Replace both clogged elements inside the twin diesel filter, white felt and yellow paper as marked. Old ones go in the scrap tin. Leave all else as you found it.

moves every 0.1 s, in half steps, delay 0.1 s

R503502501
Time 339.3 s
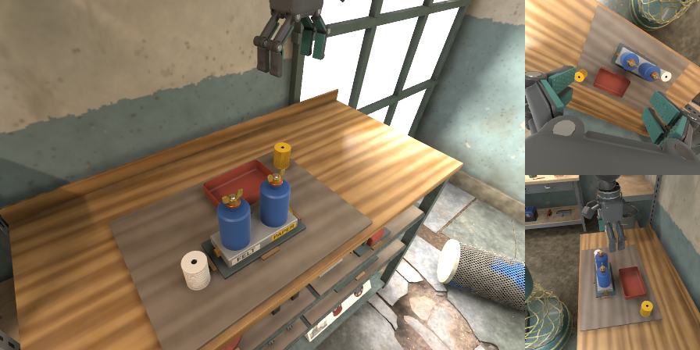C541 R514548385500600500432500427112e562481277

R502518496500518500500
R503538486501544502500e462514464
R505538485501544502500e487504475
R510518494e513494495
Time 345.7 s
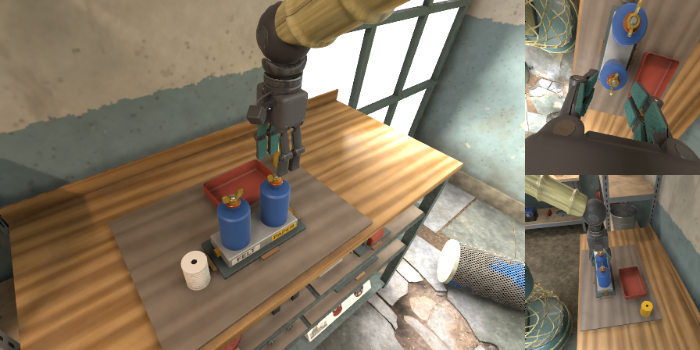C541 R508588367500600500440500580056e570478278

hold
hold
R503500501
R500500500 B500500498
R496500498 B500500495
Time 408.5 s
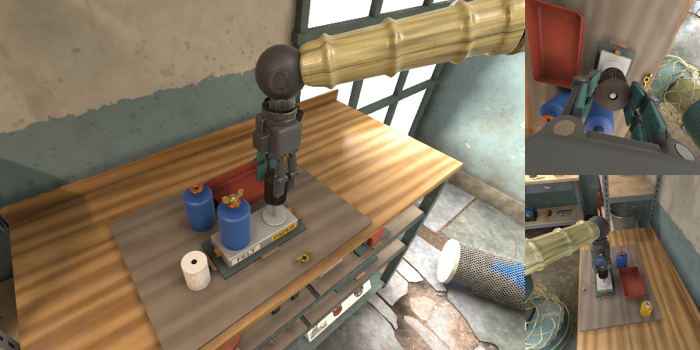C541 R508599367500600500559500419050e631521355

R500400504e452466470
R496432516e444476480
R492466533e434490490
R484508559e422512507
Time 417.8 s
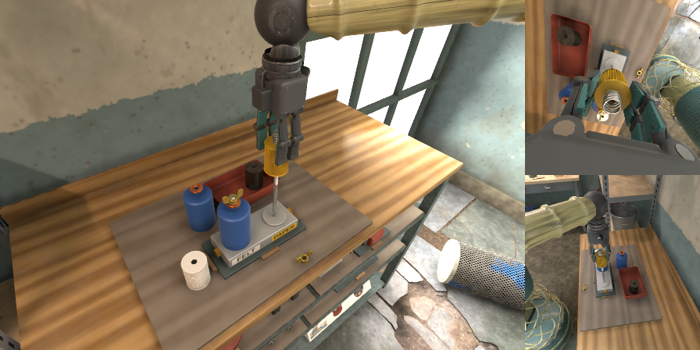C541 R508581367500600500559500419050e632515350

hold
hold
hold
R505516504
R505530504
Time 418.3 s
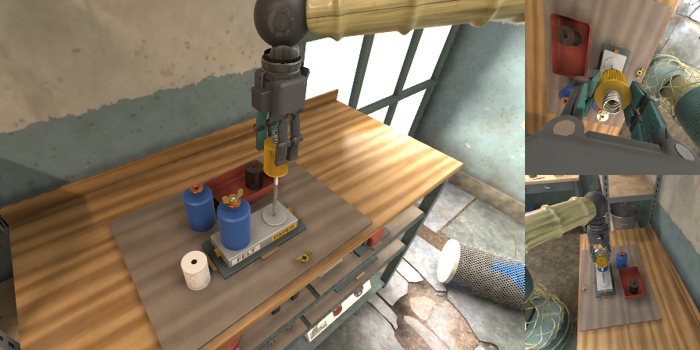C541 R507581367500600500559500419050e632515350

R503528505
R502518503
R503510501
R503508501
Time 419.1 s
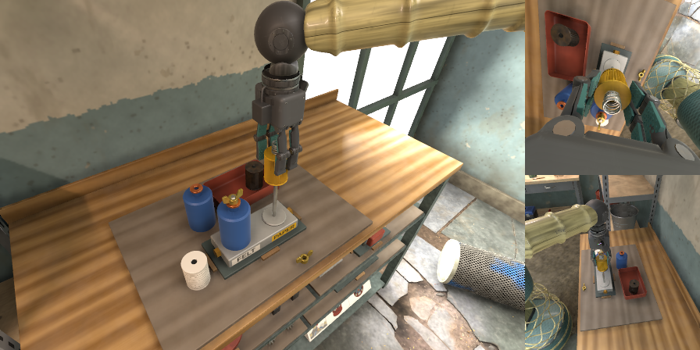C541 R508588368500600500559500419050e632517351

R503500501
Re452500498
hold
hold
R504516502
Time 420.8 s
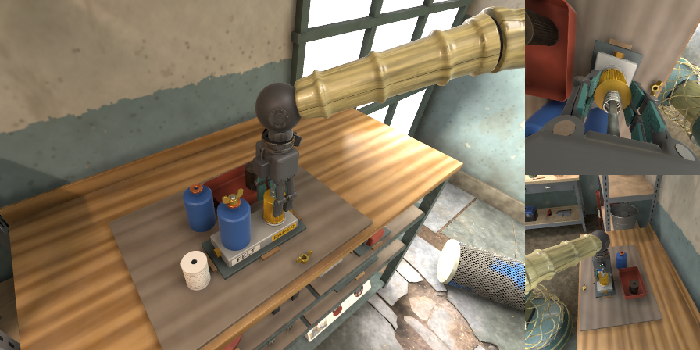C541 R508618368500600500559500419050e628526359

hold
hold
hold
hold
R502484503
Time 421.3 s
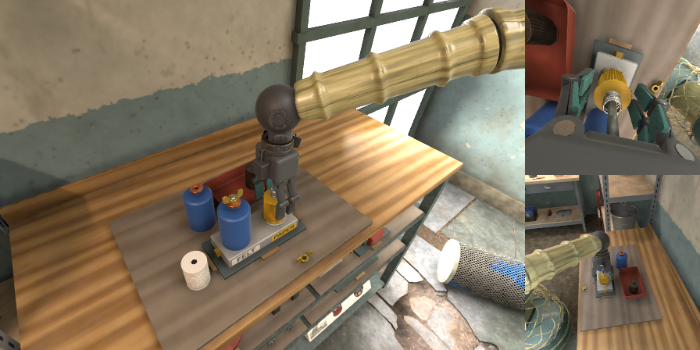C541 R508619367500600500559500419069e628526359

R502464503e463488489
R503446501
R501436502
R490428503
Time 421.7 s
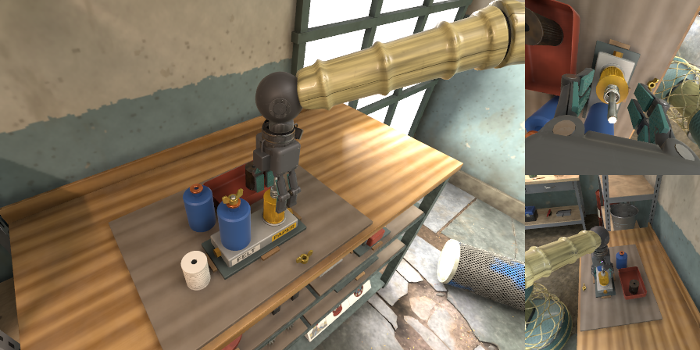C541 R508611367500600500559500419069e630524358

R474424504498500501521e438476478
R455432506e416484480
R436444510e393488480
R413460510e367496479
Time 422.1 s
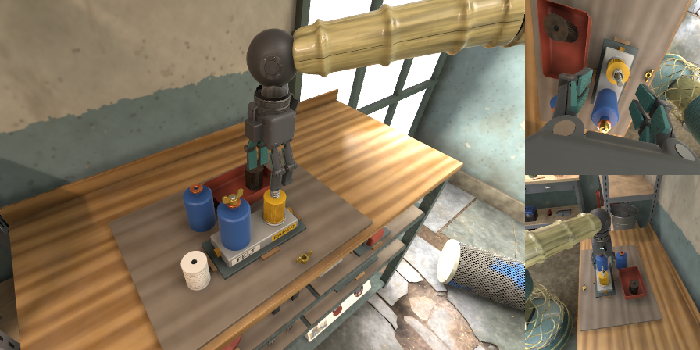C541 R503595368499600500559500419082e626520354

R395478511e349506480
R389502513e338522482
R391522512e340534481
R408548510e354544482
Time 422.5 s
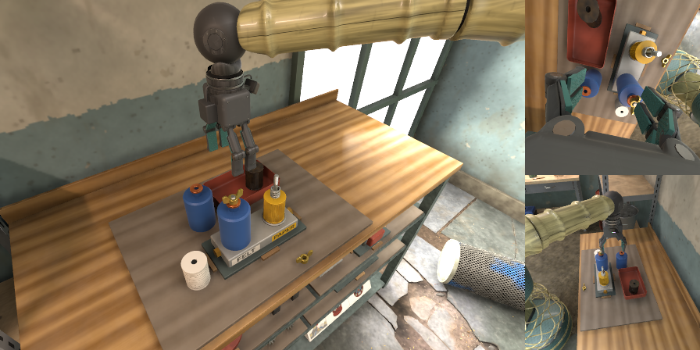C541 R481589370500600499559499419090e605521352

R428570508503500501500e373548487
R452582505e398550493
R470580504
R488554503
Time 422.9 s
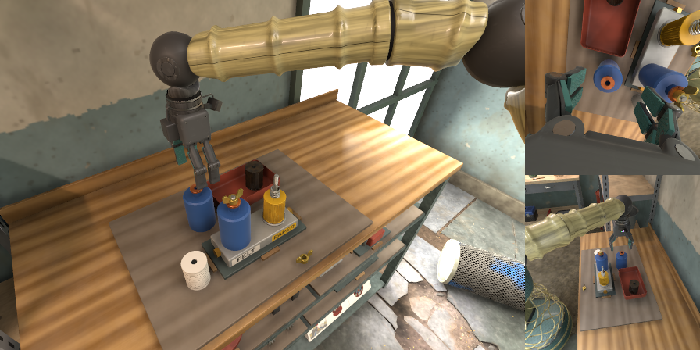C541 R464601371501600500559499419090e588530353

R499522503
hold
hold
hold
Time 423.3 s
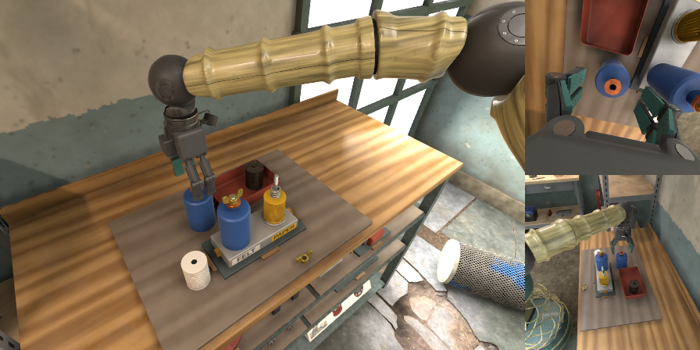C541 R462608371500600500559500419090e585533353

R503532501
R504560500
R505572501
R504564502e452536501
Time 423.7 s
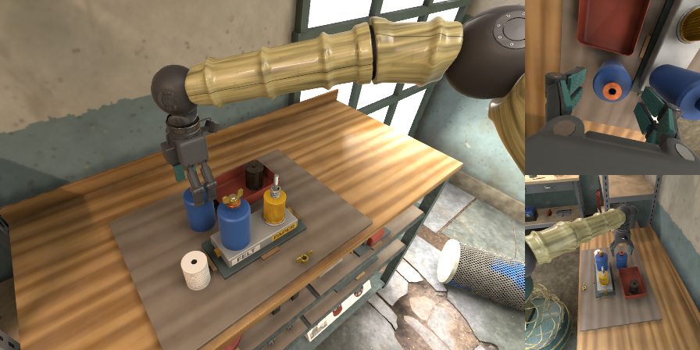C541 R462614371500600500559500419090e585534354

R503544501
R503522501
hold
hold
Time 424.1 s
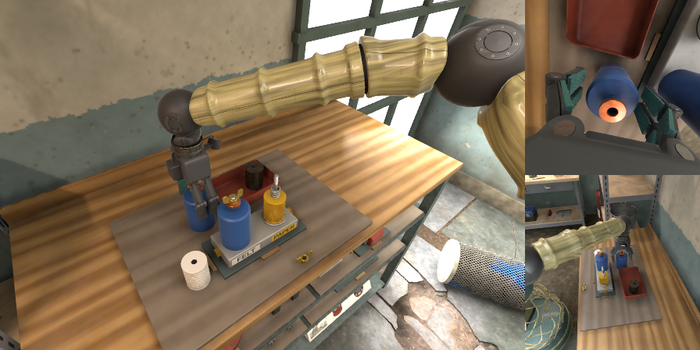C541 R462624371500600500559500419090e584538357

R502502503500500500471
hold
R503504501
hold
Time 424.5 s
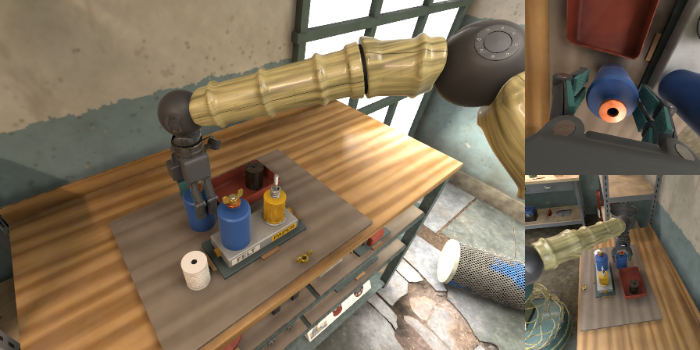C541 R462624372500600500559500419070e584538357

hold
hold
R501488502
R501468502
R503432501
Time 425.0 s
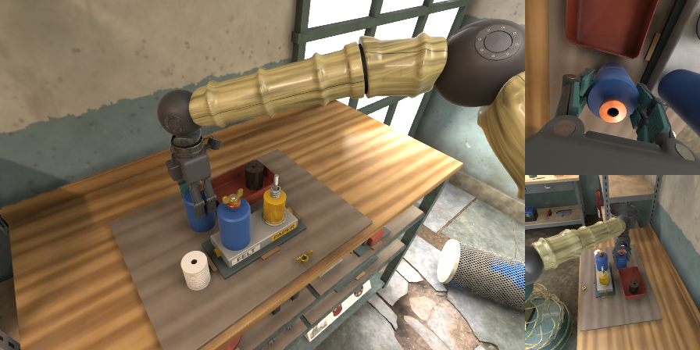C541 R462623371500600500559500419067e584538356

R507398500e469474467
R520374502e482464466
R539370503e496456465
R569378499498500501500
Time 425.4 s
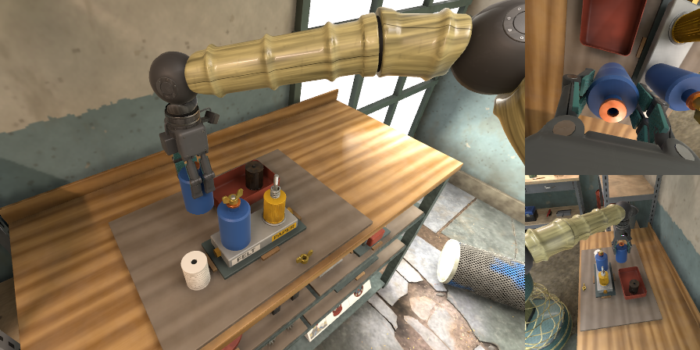C541 R464603371500600500559500419067e587530353

R596394494
R619416492e565452480
R629436493e572462485
R622460495e566470486
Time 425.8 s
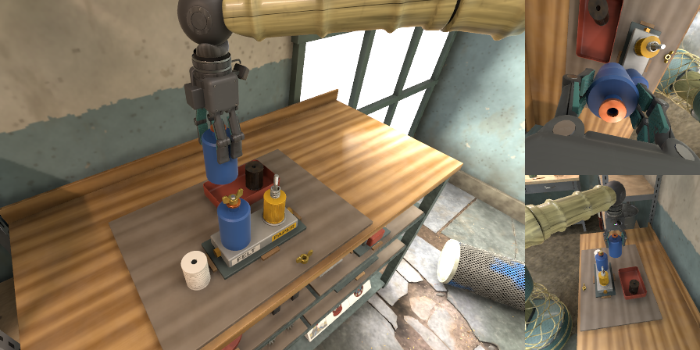C541 R482580369499600500559501419067e608518350

R608478494e551478488
R579494495
R551506500
R524514502
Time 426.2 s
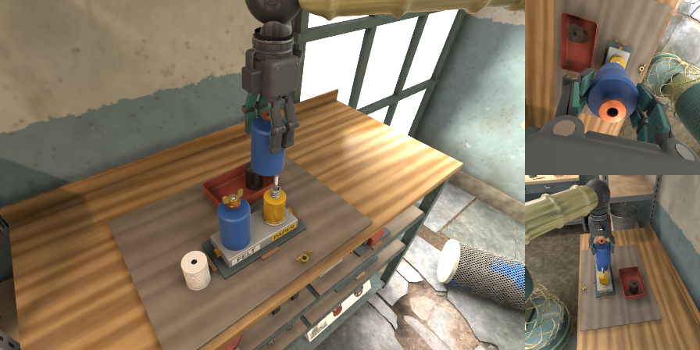C541 R505573367499600500559501419067e630514349

R509514504
R502510503
R502506503
R504504502
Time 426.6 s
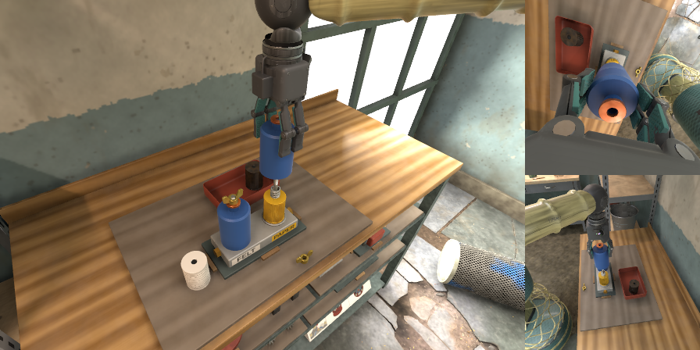C541 R508576368500600500559500419067e633514349

hold
hold
hold
R503524501
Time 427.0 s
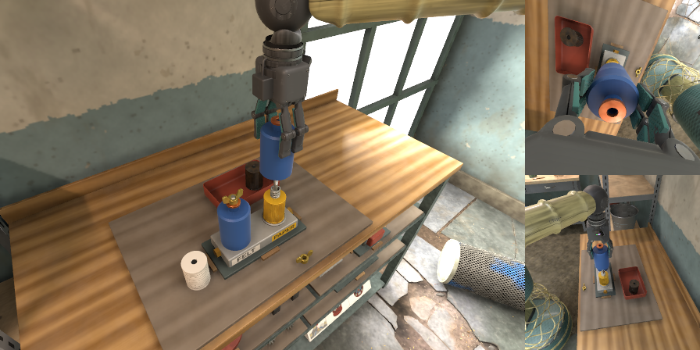C541 R508576368500600500559500419067e633514349

R503550501
R503570501e447516513
R501576502e447520517
R504580502e445518514
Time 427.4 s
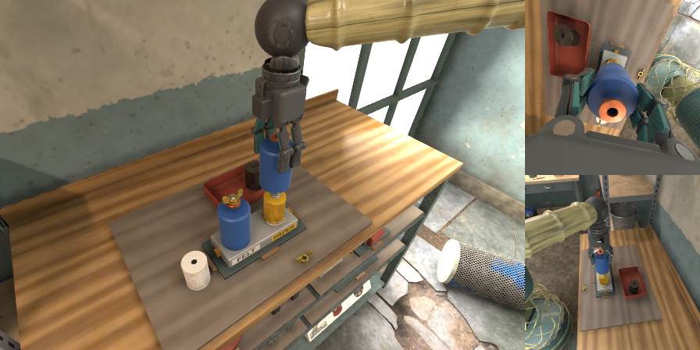C541 R508587367500600500559500419067e632517351

R504574502e446514511
R503564501e447512508
R503550501e447508506
R503534501
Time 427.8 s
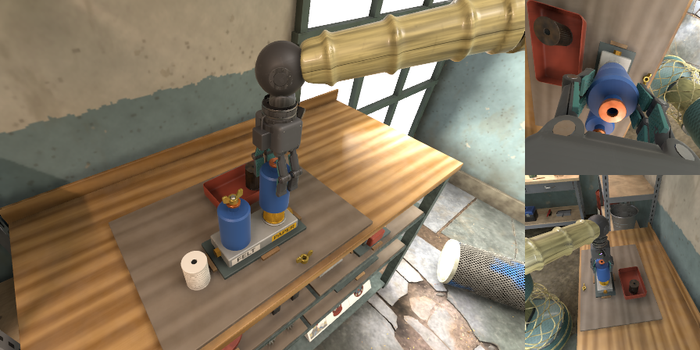C541 R508602368500600500559500419067e631522355

R504518502
R503510501
R503506501
R503506501
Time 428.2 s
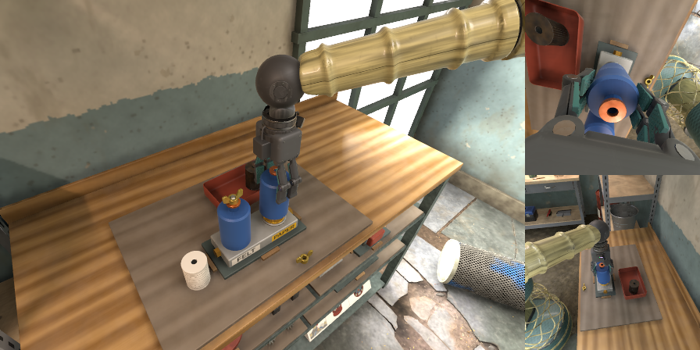C541 R508606367500600500559500419067e631523357

hold
hold
R501500502
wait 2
R503510501
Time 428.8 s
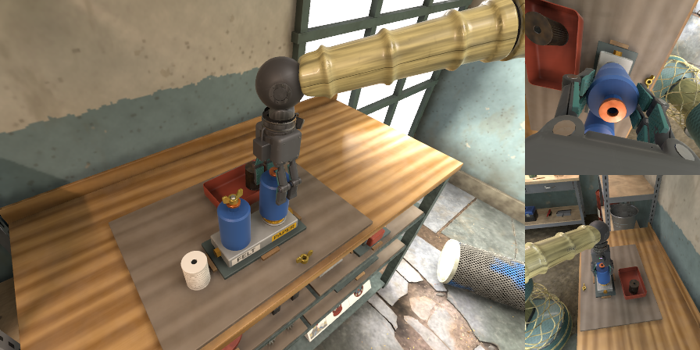C541 R508607367500600500559500419067e630523357

R503520501
R501526502
R501524502
R503522501
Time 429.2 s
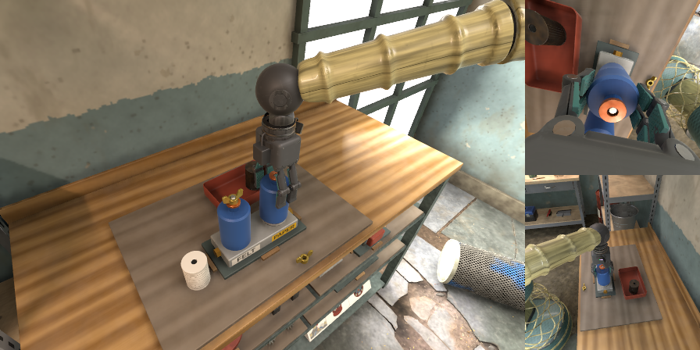C541 R508610367500600500559500419067e630524357

R503522501
R503516501
R501510502500500500520
R501510502
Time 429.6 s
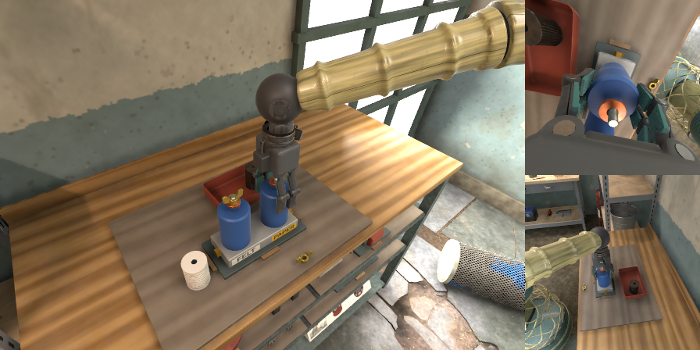C541 R508614368500600500559500419067e629525358

hold
hold
hold
hold
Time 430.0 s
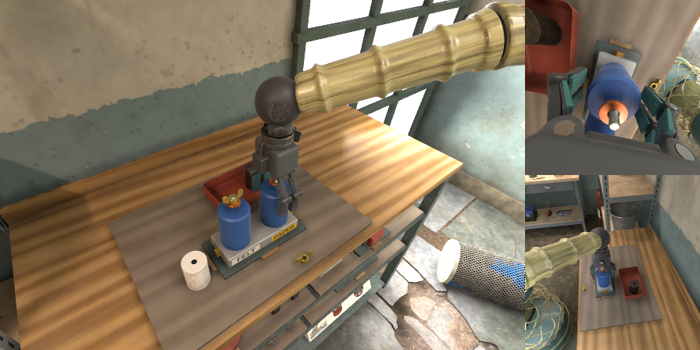C541 R507615368500600500559500419087e628525358

hold
R503474501e463492492
R503440501
R504406502
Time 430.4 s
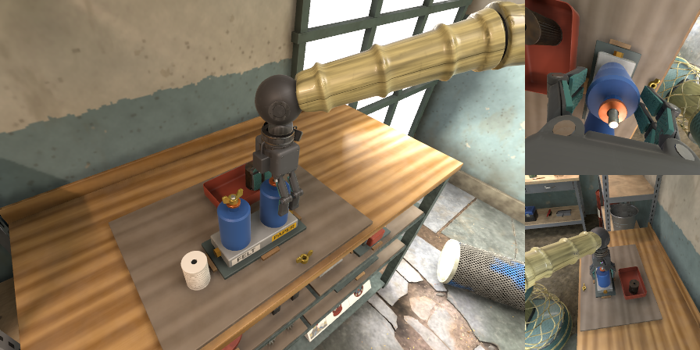C541 R508613367500600500559500419087e629525358

R503390501e466460467
R508408490e471464471
R521442476497504499460e476468472
R539480456499506498460e489470474
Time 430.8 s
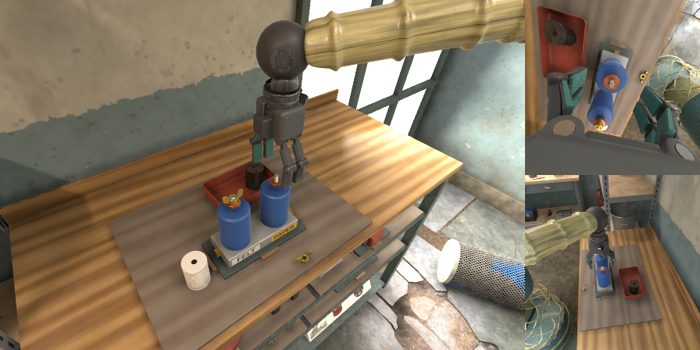C541 R508592366500600500559501419087e633519353

R554512435500508500460e501472474
R561542427500510500468e502476480
R559564428500510500500e494482485
R544588446497506499500e473492497
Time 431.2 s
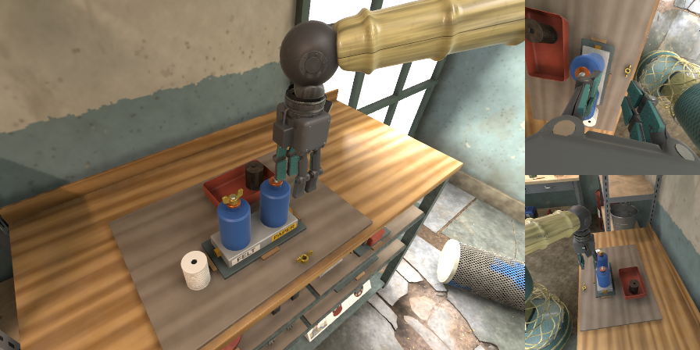C541 R518593353500600501554501416045e643515349

R529602467497504499500e454504509
R515610486e434514518
R506610499e425518523
R503600501e423518523
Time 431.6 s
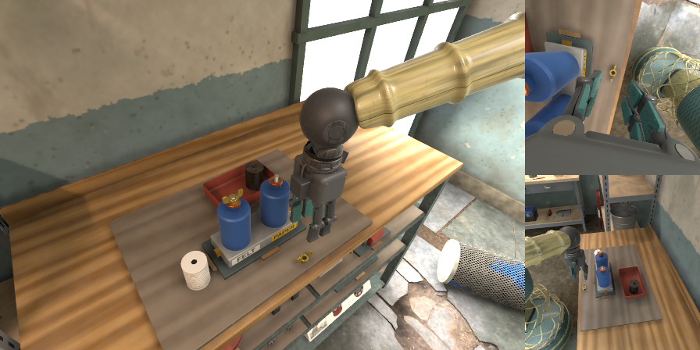C541 R525613344500600500551500414045e644517351

R503582501e427514518
R503548501e437506507
R502518503e446498499
R501504502e451494496
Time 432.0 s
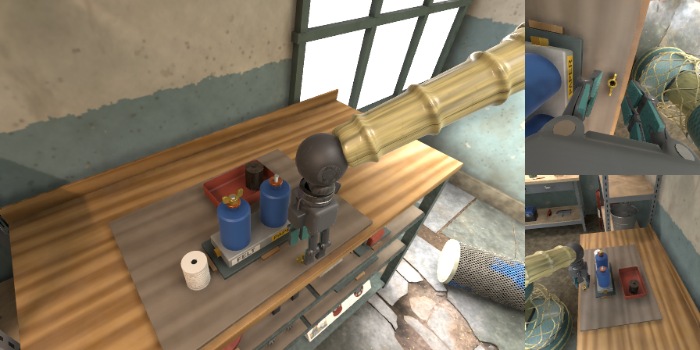C541 R525630344500600500551500414045e639522355

Re451492496
hold
hold
hold
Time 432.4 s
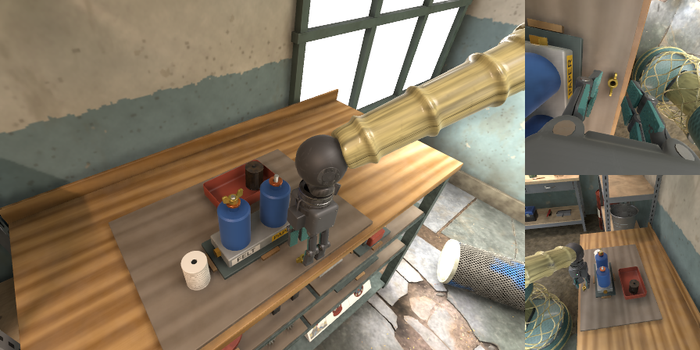C541 R525630344500600500551500414045e638522355

R503518501500496500500
R503534501500492500500
R501540502
R501536502e443506506
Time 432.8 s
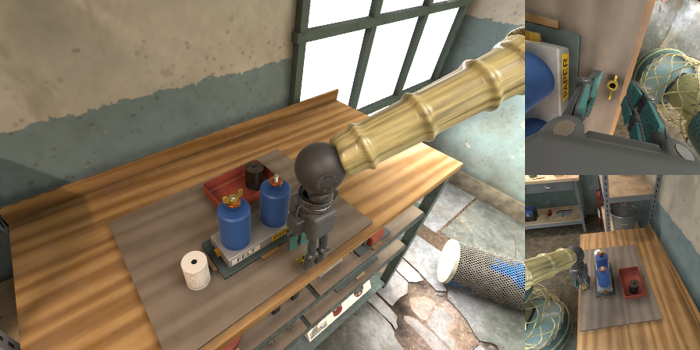C541 R525635344500600500554500416045e637523356

R503526501e446504504
R504516502e451500499
Re451494496
hold
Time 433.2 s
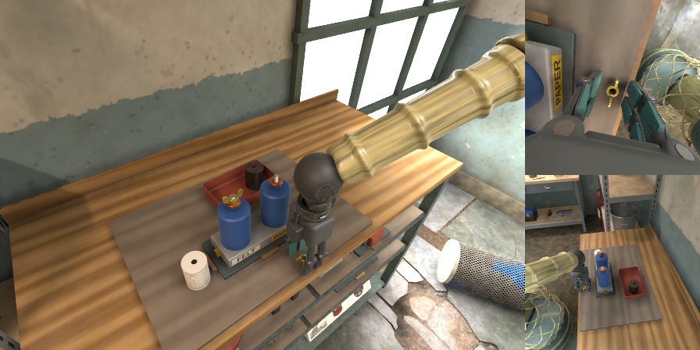C541 R525639344500600500554500416045e635525358

R501502502500500500465
R501504502
hold
hold
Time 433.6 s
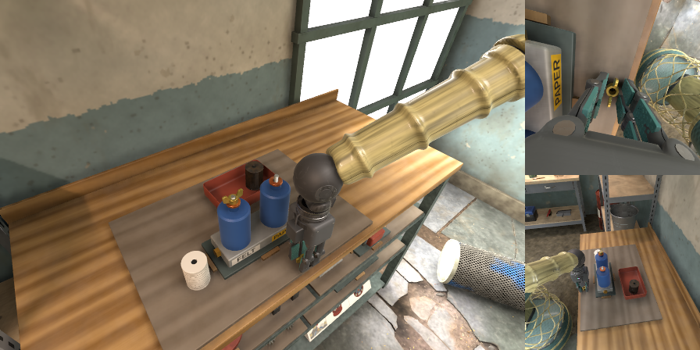C541 R525639344500600500554500416016e635525358

hold
hold
R502502503500500500494
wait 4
R501488502
R501470502
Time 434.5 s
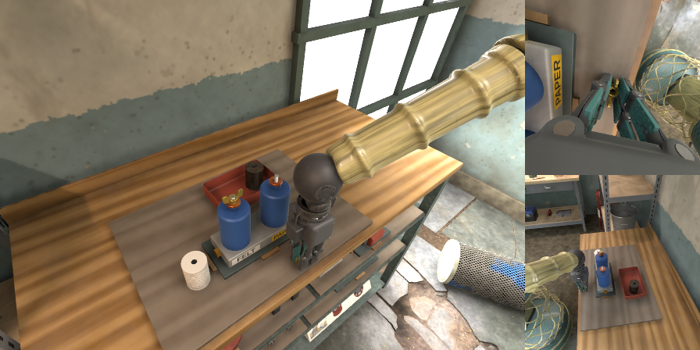C541 R525639344500600500554500416015e635525358

R502448503e478478483
R504430502e483474480
R502410503e486466473
R500398504e483462471
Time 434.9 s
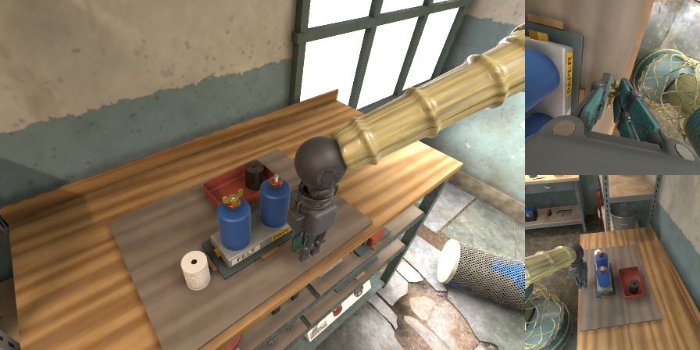C541 R525628344500600500554500416015e639522355

R490394515500494500500e475466473
R481396530500486500500e464476482
R465404555500474500500
R452418572500464500500
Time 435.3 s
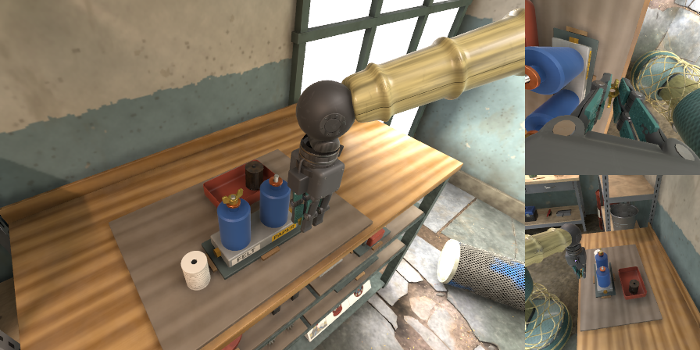C541 R523605347500600500558500419015e645517350

R444446582500460500500
R446474581500460500500e403524525
R460498561500470500500e411524523
R475512540501480502500
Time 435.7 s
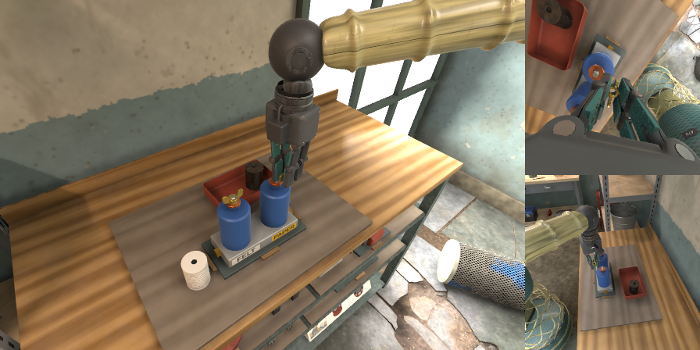C541 R512591362500600500578500438015e637521354

R488512519
R497510507
R502508503500500500500
R502506503
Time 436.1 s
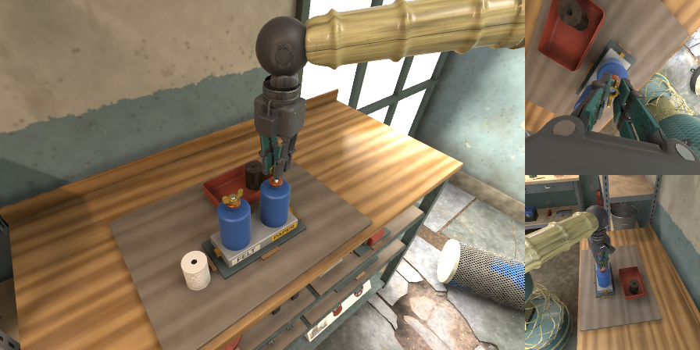C541 R508593367500600500584500445015e633524357

hold
hold
hold
R504508502
R504514502
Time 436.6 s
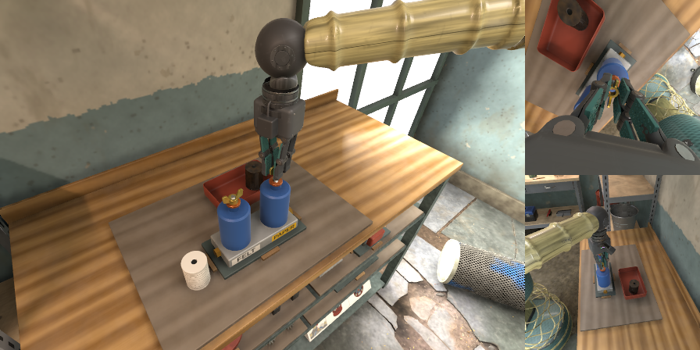C541 R508593367500600500584500445015e633524357

R504514502
R501512502
R501512502
R501510502
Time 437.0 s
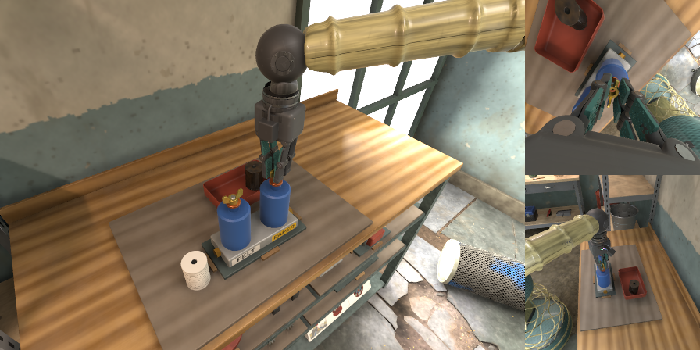C541 R508595367500600500584500445015e633524357

R501510502
R501512502
hold
hold
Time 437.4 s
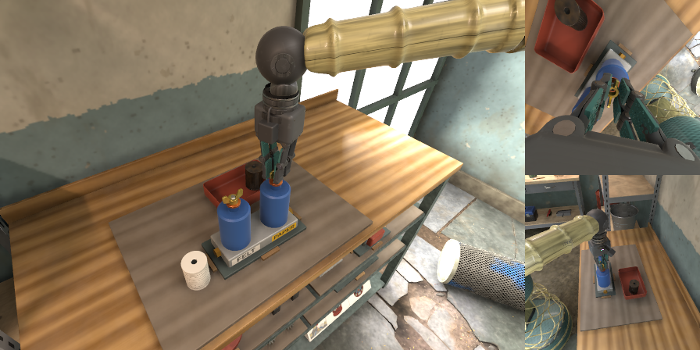C541 R508596368500600500584500445015e633524357

R501502502
R502492499
R502488499
R501488502
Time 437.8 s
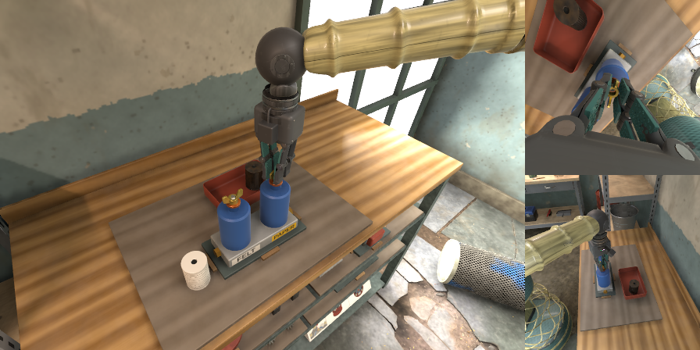C541 R508596368500600500584500445015e633524357

R501492502
hold
R504500502
hold
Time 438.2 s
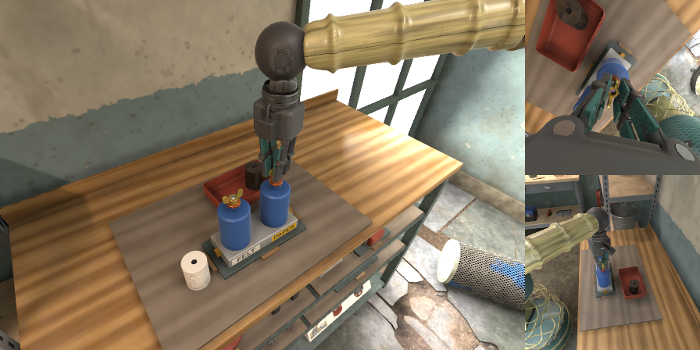C541 R508594367500600500584500445015e633524357

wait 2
R503504505
R504506507
hold
R504504502
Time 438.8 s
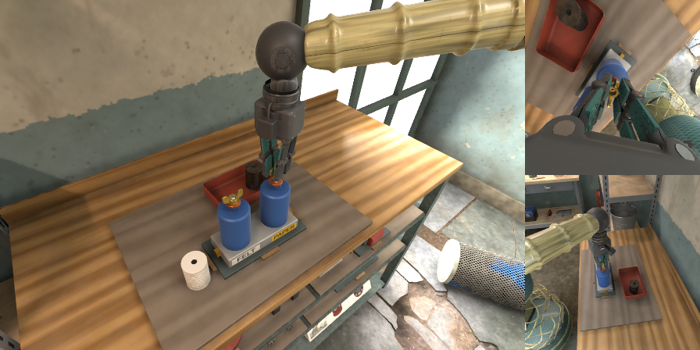C541 R508594368500600500584500445015e633524357

R503506501
R501512502e452500501
R501512502
R502510503
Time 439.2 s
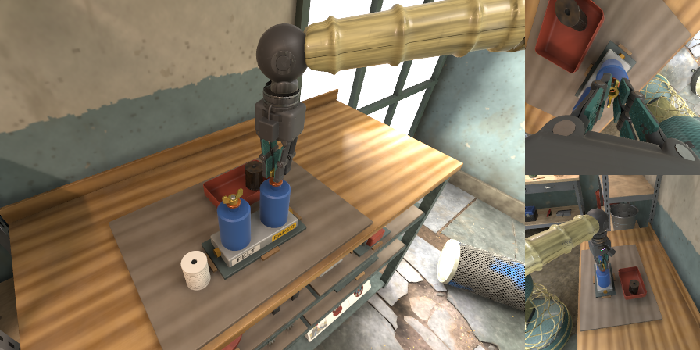C541 R508595368500600500584500445015e633525358

R504508502
R504508502
hold
hold
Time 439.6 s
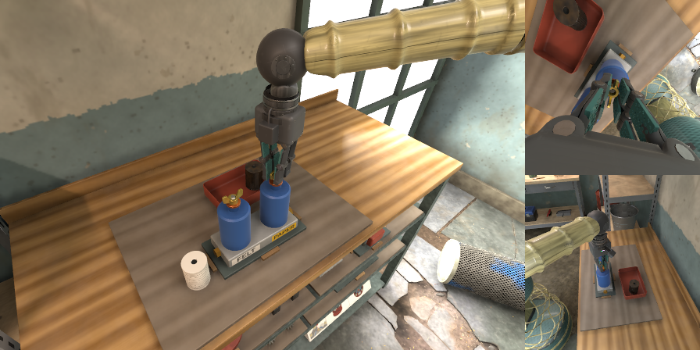C541 R508597368500600500584500445015e633525358

hold
R502506503
R502510503500504500500
R502508503500522500500
R502506503502548499500e447474478
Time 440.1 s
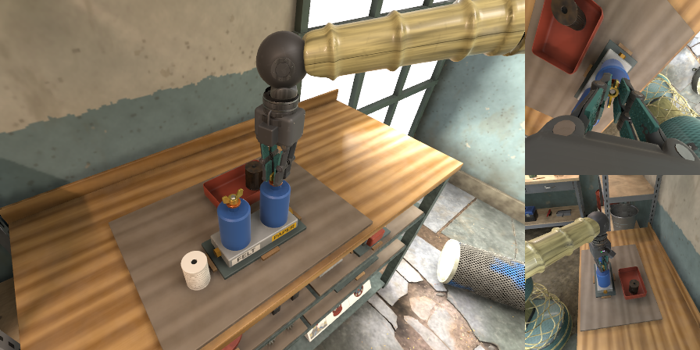C541 R508598368500600500582500443015e633525358

R502504503502580499500
R502504503501602497500
R502504503501614497500e434440448
R502504503501616497500
